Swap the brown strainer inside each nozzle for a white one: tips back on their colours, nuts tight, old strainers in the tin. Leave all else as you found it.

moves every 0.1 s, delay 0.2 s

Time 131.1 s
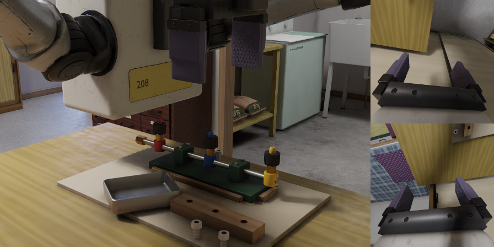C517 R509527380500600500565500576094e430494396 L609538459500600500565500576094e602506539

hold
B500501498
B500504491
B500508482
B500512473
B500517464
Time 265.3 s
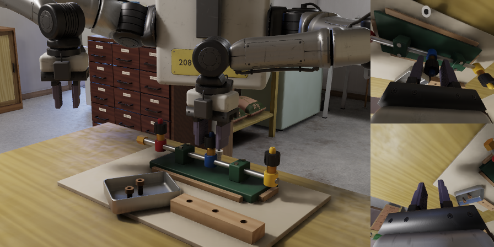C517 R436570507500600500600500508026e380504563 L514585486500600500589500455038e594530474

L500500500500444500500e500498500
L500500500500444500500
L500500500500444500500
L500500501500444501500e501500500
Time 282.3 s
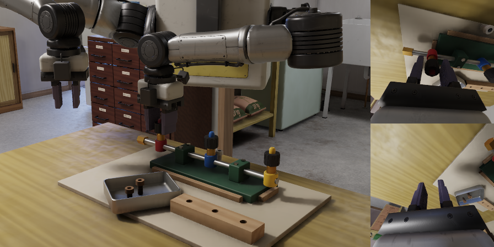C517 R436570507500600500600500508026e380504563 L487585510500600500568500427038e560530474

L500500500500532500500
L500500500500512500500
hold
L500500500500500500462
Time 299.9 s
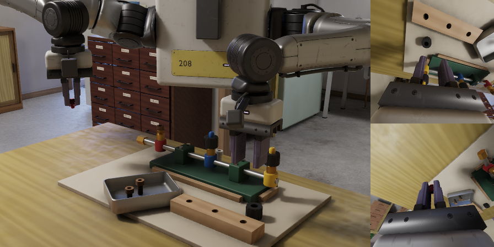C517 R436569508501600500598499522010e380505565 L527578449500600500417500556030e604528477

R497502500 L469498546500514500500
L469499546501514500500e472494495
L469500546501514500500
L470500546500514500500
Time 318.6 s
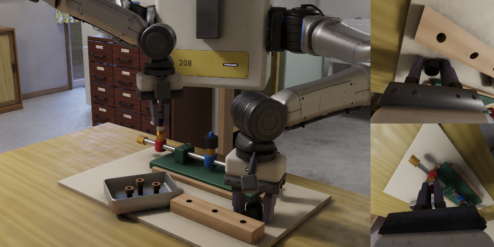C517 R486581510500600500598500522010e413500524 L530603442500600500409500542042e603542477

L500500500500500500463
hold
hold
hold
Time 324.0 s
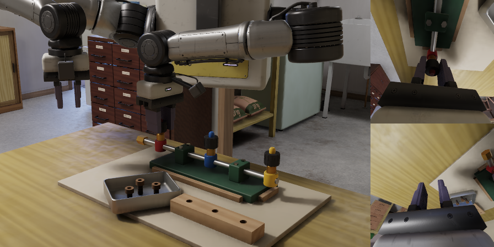C517 R436570508500600500598500522026e379506564 L486584510500600500428500431028e560527474

L500502500500523500500
L500502500500546500500
L500502500500555500500
L500502500500556500500
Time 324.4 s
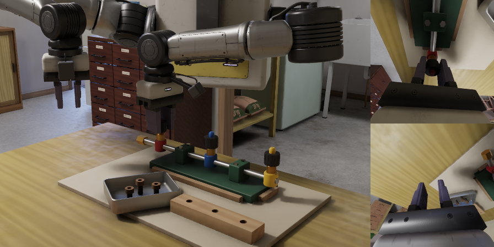C517 R437570508500600500598500522026e379506564 L486584510500600500420500440028e560527474

L500502500500556500500
L500502500500556500500
L500502500500555500500e500499500
L501501500500555500500
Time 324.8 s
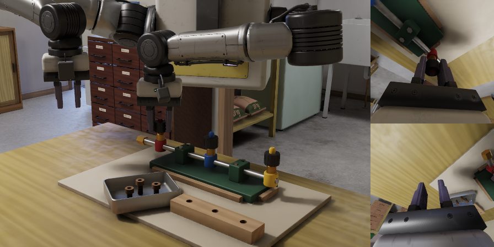C517 R436570508500600500598500522026e379506564 L486584510500600500401500517028e560529474

L501501500500556500500
L501501500500556500500
L501501500500556500500
L501501500500556500500
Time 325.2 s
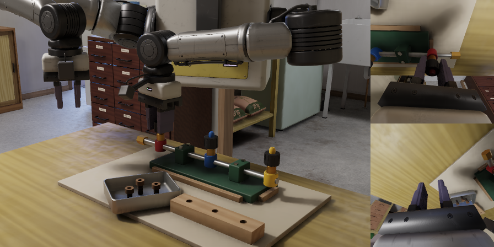C517 R436570508500600500598500522026e379506564 L486584510500600500445500583028e559529474

L501501500500556500500
L501501499500556500500
L501501499500556500500e501499500
L501501499500555500500
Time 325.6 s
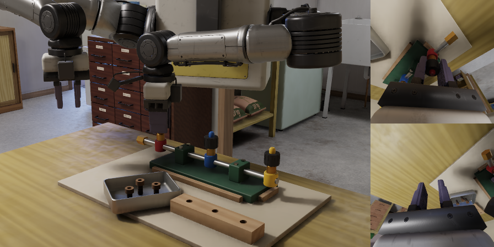C517 R436570508500600500598500522026e379506564 L486585510500600500524500597028e559530474

L501501499500556500500
L501501499500556500500
R500500500 L501501499500556500500
L500501499500555500500
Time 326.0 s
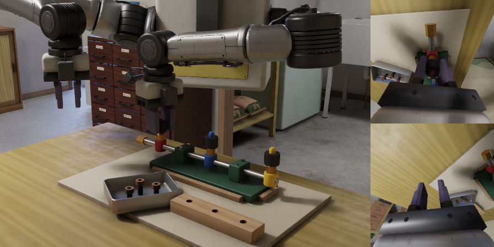C517 R436570508500600500598500522026e379507564 L486585510500600500587500549028e559530474

L500501499500556500500e500500500
L500501499500556500500
L500501499500555500500
L500501499500555500500
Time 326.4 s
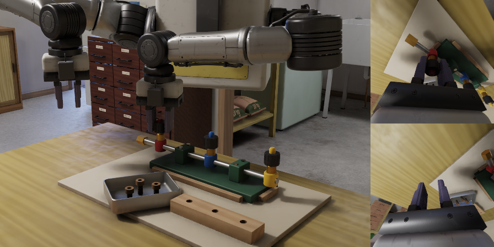C517 R437570508500600500598500522026e379506564 L486585510500600500595500469028e559530474

L500501499500555500500
L500501499500556500500
L500501499500556500500
L500501499500552500510
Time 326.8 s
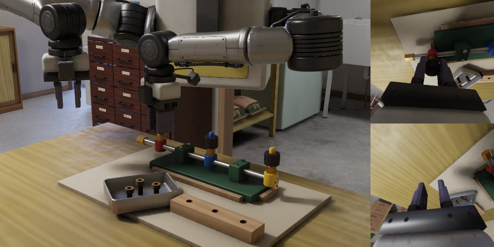C517 R436570508500600500598500522026e379506564 L486585510500600500543500410028e560531474

L500501500500532500500
L500501500500512500500
hold
hold
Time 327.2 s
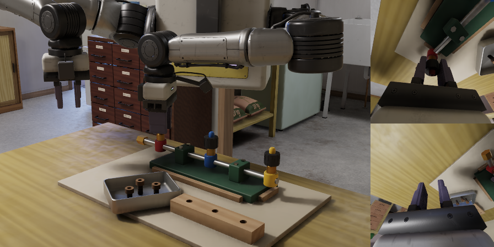C517 R436570508500600500598500522026e379506564 L486585510499600500476500403028e560532474

L500500499
hold
hold
hold
L500500500500477500500e498494501
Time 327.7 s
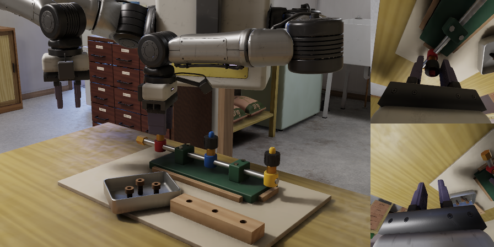C517 R436570508500600500598500522026e379506564 L486585510500600500474500403038e560532474

L500500500500454500500
L500500500500445500500
L500500500500444500500
L499500500500444500500
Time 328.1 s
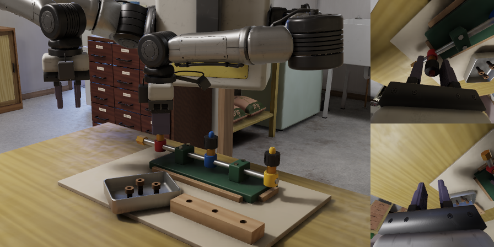C517 R436570508500600500598500522026e379506564 L486585510500600500517500401038e560530474

L499500500500444500500
L500500500500444500500
L500499500501444500500
L500499500501444500500e501496500
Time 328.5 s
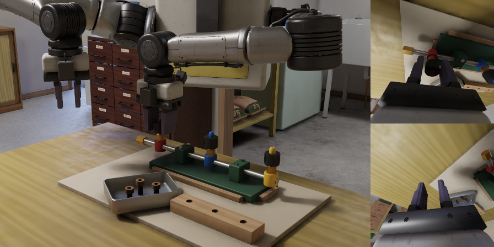C517 R436570508500600500598500522026e379506564 L486585510500600500585500447038e560531474

L500500500500444500500
L500500500500444500500
L500500500500444500500
L500500500500444500500
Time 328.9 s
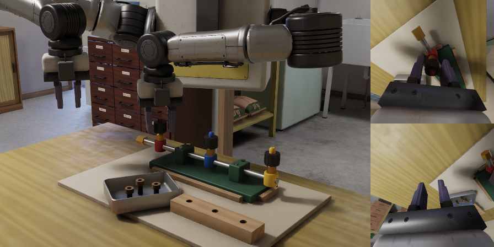C517 R437570508500600500598500522026e379507564 L486585510500600500596500527038e560530474

L500500500500444500500
L500500500500444500500
L500500500500444500500
L500500500500444500500
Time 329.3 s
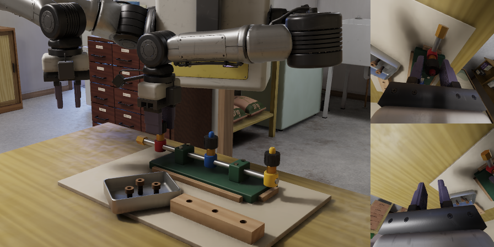C517 R436570508500600500598500522026e379507564 L486585510500600500545500589038e559530474

L500500500500444500500
L500500500500444500500e500496500
L500500500500444500500
L500500500500444500500
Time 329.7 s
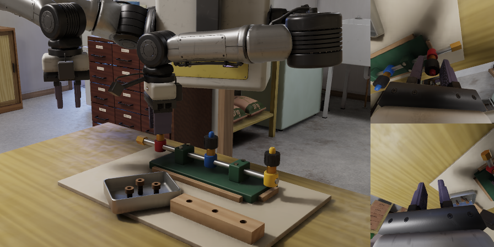C517 R436570508500600500598500522026e379507564 L486585510500600500464500593038e559530474

L500501500500444500500
L500500500500444500500
L500500500500444500500e498496501
L500500500500444500500
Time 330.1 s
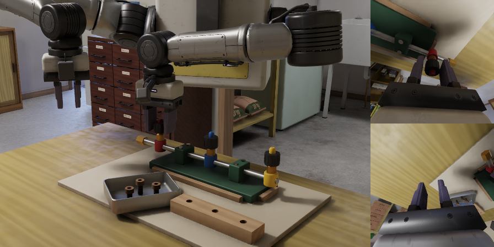C517 R436570508500600500598500522026e379506564 L486585510500600500407500536038e559529474

L500500500500448500500
L500500500500467500500
L500499500500488500500
L500499500500498500500
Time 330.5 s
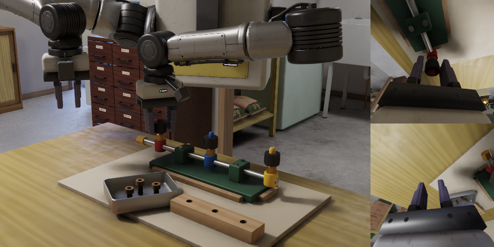C517 R436570508500600500598500522026e379506564 L486585510500600500408500460038e559528474

L500500500500500500463
hold
hold
hold
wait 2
